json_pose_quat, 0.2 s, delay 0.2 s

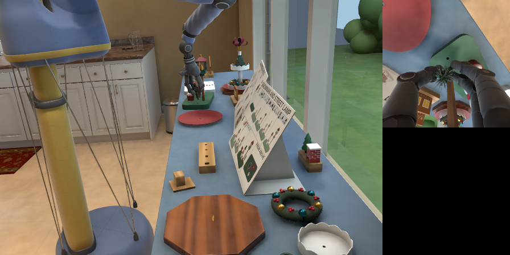R 645 -62 100, 20 5 -98, -18 98 1, 14, tips 0 -18 175, 15 18 177, -15 18 177. Base. Camera -253 -1685 570, 43 83 -35, 87 -48 -8
{"arm": {"position": [0.645, -0.062, 0.100], "rotation": [0.102, -0.087, 0.991, 0.016], "gripper": 0.014, "thumb": [0.000, -0.018, 0.175], "index": [0.015, 0.018, 0.177], "middle": [-0.015, 0.018, 0.177]}, "base": [0.000, 0.000, 0.000]}

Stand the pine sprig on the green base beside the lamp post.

{"arm": {"position": [0.645, -0.061, 0.091], "gripper": 0.006, "thumb": [0.000, -0.014, 0.176], "index": [0.015, 0.014, 0.178], "middle": [-0.015, 0.013, 0.177]}}
